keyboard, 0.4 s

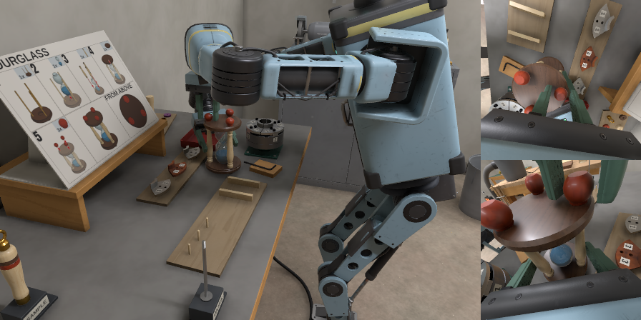R -58 488 1017, 36 48 -80, -92 1 -40, 88. L -89 386 1001, -1 100 1, -96 -1 26, 35. Base. Camera 559, 0 47 88, 100 -1 0

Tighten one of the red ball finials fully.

R> x7 L> q16 x23
